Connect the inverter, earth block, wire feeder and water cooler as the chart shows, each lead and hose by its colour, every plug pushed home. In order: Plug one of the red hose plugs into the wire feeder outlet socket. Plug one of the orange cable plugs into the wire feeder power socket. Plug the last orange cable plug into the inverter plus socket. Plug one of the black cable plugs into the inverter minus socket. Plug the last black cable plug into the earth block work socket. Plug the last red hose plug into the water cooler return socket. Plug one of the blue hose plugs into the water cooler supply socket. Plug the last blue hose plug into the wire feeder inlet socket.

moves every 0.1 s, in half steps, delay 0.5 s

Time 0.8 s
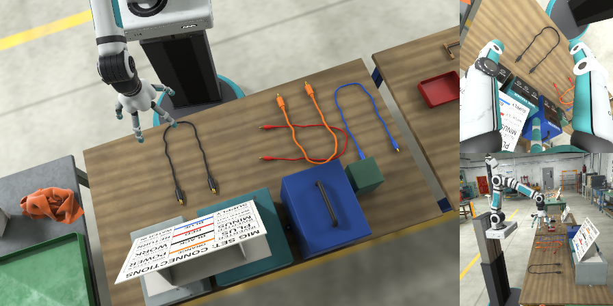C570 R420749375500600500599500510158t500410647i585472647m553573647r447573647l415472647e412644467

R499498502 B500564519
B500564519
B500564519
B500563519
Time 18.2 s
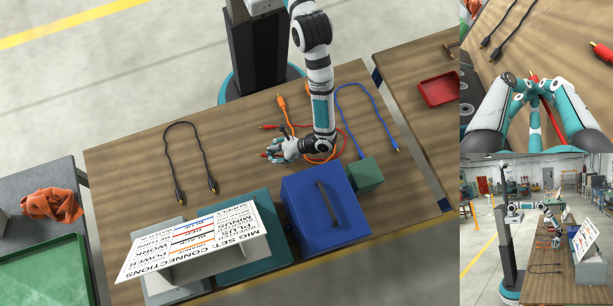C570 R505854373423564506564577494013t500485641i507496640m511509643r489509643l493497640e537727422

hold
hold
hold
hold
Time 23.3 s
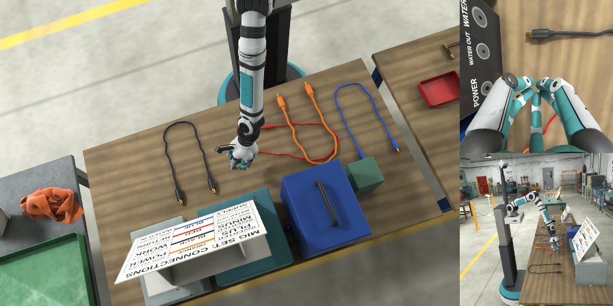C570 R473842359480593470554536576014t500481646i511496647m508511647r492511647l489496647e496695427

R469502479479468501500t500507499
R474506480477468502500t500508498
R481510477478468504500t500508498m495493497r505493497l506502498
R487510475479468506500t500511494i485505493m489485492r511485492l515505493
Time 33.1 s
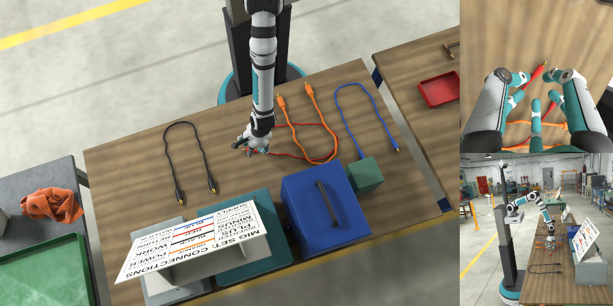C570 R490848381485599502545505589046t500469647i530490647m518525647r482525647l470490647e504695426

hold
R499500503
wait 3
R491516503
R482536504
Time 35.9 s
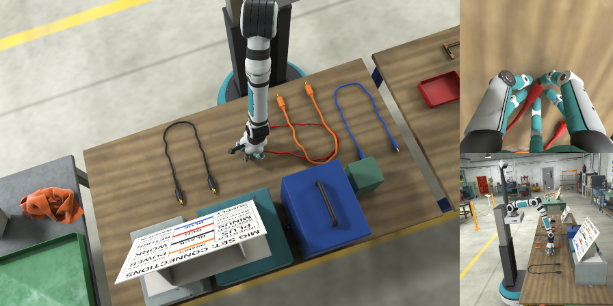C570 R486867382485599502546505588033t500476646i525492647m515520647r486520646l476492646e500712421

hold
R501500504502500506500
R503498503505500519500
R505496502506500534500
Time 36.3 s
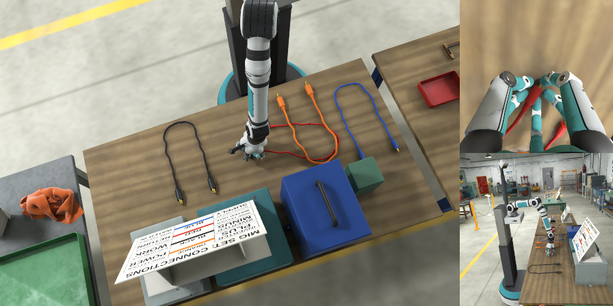C570 R486867382485599503546505588026t500479645i522493646m511516644r487519645l478492645e500712421

R506496500506500540500
R508496499506500540500
R508496499508500540500
R506496500508500540500
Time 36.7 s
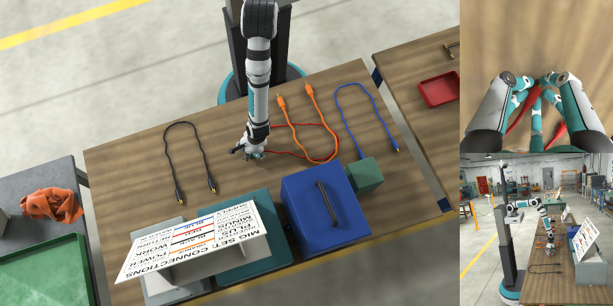C570 R486867382482598503546505588026t500479645i522493646m511516644r487518645l478492645e503713420

R507496502505500538500
R509496501505500538500r500498499l501501500
R509498501508500540500
R506498500506500534500
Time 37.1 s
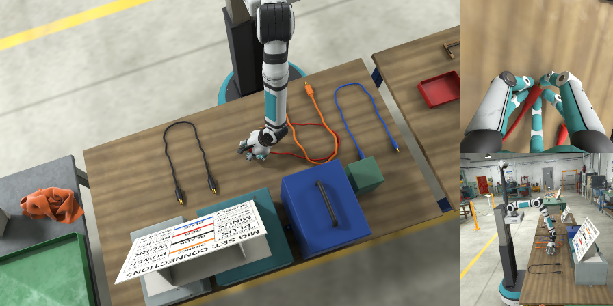C570 R486866382456589508544514589026t500479645i522492646m511516644r488518645l479492645e515719419

R503498501502500518500
Rl500502500
hold
hold
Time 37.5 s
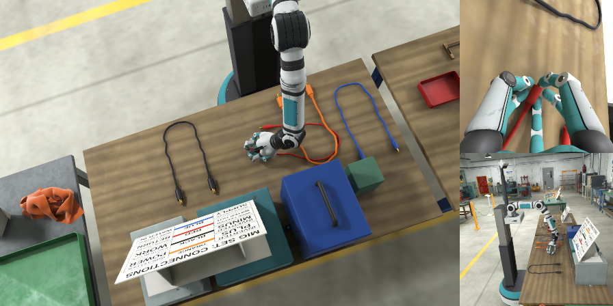C570 R487865382432573512539521590025t500479645i520493645m511516644r488518645l479492645e525730419

Rt500503499i496502498m497496499r502496499l504503498
Rt500508496i489504494m493491495r506490495l510505494
Rt500512494i484505491m490487491r509485491l516507491
Rt500509495
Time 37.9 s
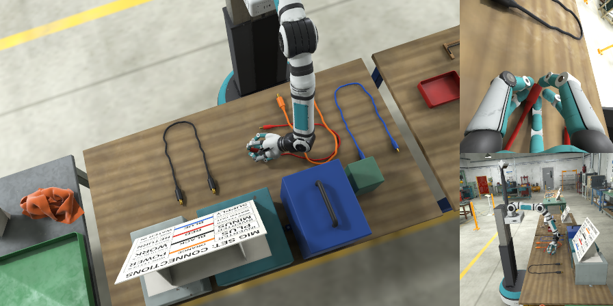C570 R488865382424564513536524590025t500479645i520493645m511516644r489517644l480492645e527734420

Rt500505497i492503495m495493495r505489493l511506493
Rt500501499i496501497m498497498r502493496l507505496
hold
hold
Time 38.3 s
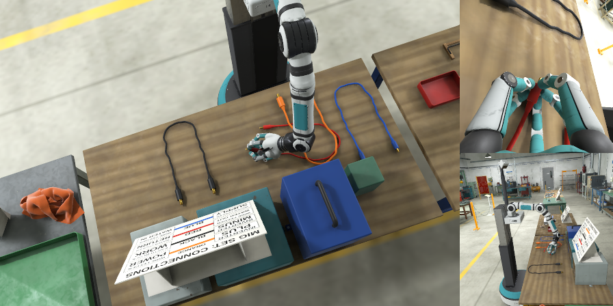C570 R488865382424564513536524590014t500485643i514495642m508511642r492515643l483492643e527734420

R498496501i495502498m497497498r502493497
R498492501
R499484503l507506496
R499472503
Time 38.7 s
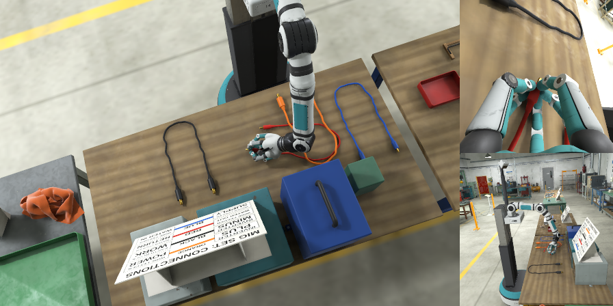C570 R488865382424564513536524590014t500484643i514495642m508510642r492515643l484492643e527734420

R501460502r502493496
R500448500
R498442501
R498440501
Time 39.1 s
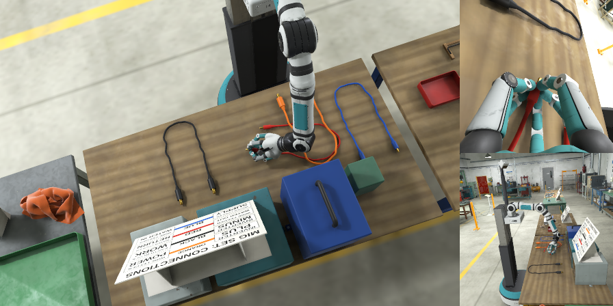C570 R488864382424564513536524590015t500484642i514495642m508511642r492515643l484492643e527733420

R499442503
R499450503t500503499i495502497m496496497r503492496l509506495
R498464501t500504498i493503495m495495496r504490494l511507493
R498482501t500505498i491503494m494493495r505488493l513508492
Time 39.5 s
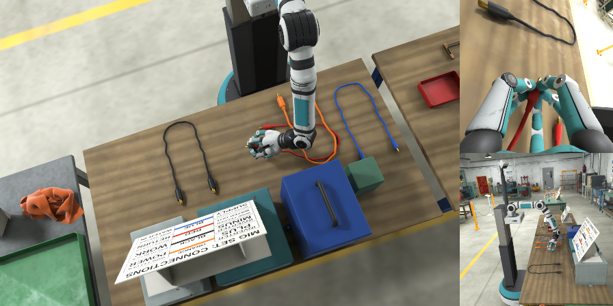C570 R488853382424564513536524590015t500484642i514495642m508511642r492515643l483492644e527723420

Rt500506497i490503494m494492494r506487492l513508491
hold
Rt500505497l513508491
R496498499502496495500
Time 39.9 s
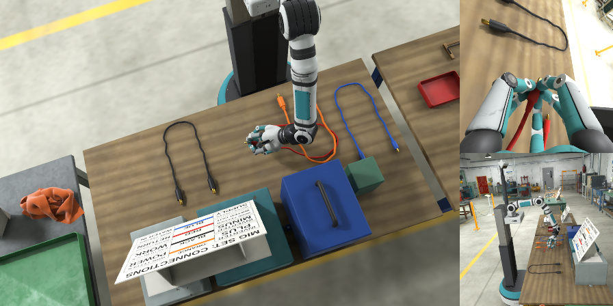C570 R488843381424564513536524590014t500485642i514496642m508511642r492515643l483492644e527713421

R488498490507488485500
R479496482510480475500
R474496480509476473500m494493495r505488493
R473496478509474473500
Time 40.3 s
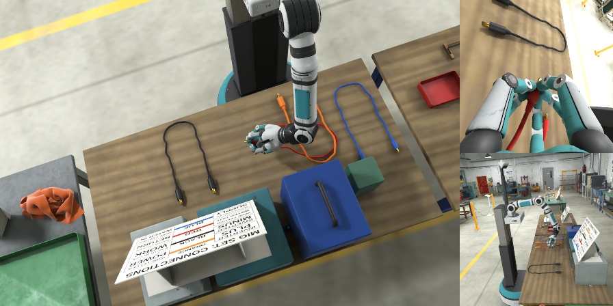C570 R488843382424564513536524590013t500485642i514496642m507510642r492515643l484493643e527713421

R475498477508472474500
R475496479506470475500
R475496479504470477500
R475498479503470478500l513509491
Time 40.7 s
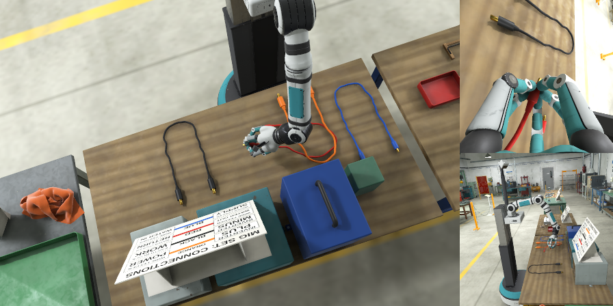C570 R484843378433574509527513595013t500486642i514496642m507510642r492515643l484493643e521707422

R475498477501468478500
R473496478500468481500
R475496477498466482500t500504498
R475498479496466482500
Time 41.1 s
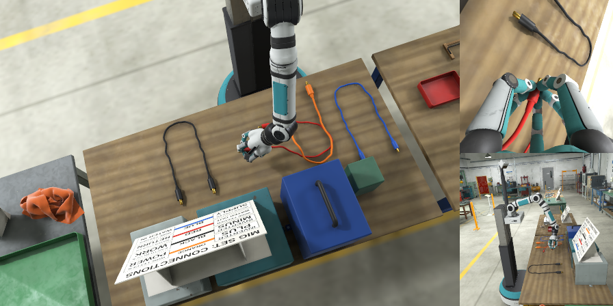C570 R480843373446584500507504600013t500486642i514496642m507510642r492515643l484493643e513701423

R475498479495466485500
R475498479491466486500
R475498479490466489500
R475498479490464491500
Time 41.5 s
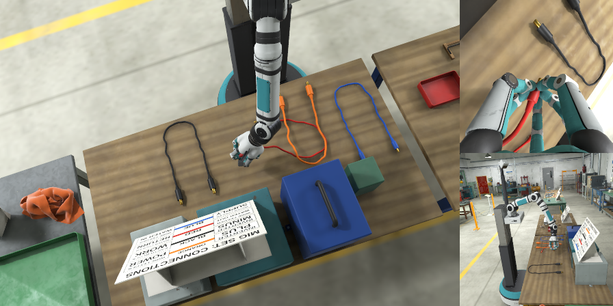C570 R475843367461591489483505598013t500486642i514496642m507510642r492515643l484493643e504697425

R475498479488464491500r505487493
R475498479487464492500
R477500478485466495500l513510491
R480500480484466497500
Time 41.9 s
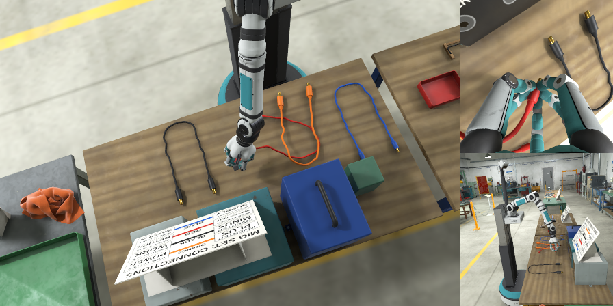C570 R470843361474593476459512590013t500485642i514496642m507510642r492515643l484493643e496696427

R481502481483466500500
R482502479481466500500
R483504476482466502500
R486506478482468504500
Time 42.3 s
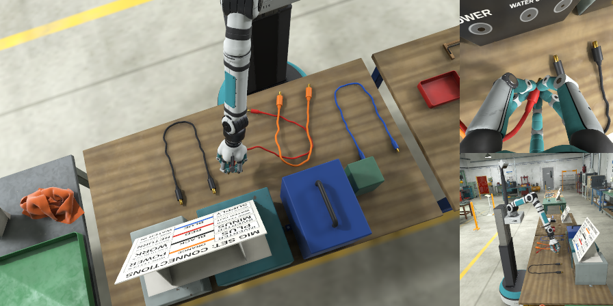C570 R465843355487591462438523575013t500485642i514496642m507510642r492514643l484493643e488697428

R490506478481468505500m494494496
R494508479479468506500
R496510478477470506500
R501512478477470508500m494494495r504487492
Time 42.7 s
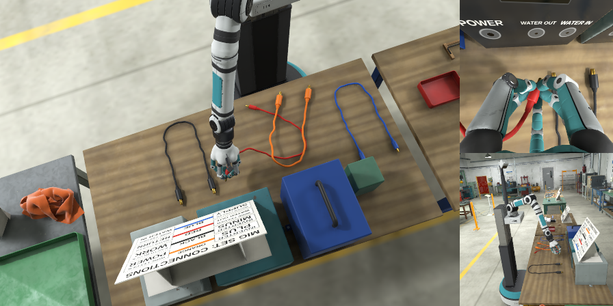C570 R461844349498586448421530553013t500485642i514496642m507510642r492514643l484493643e481702429

R501510478477472508500l514510490
R503510480476472511500
R504512482474472511500
R506514481478476510500
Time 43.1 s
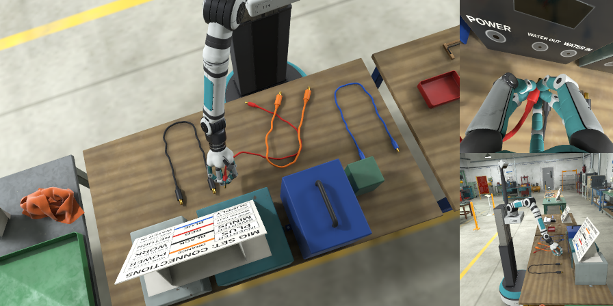C570 R460846344508577437410533528013t500485642i514496642m507510642r492514643l484493643e476709429

R508516476486484507500l514511490
R508514476491492503500m495494496
R507506489
hold
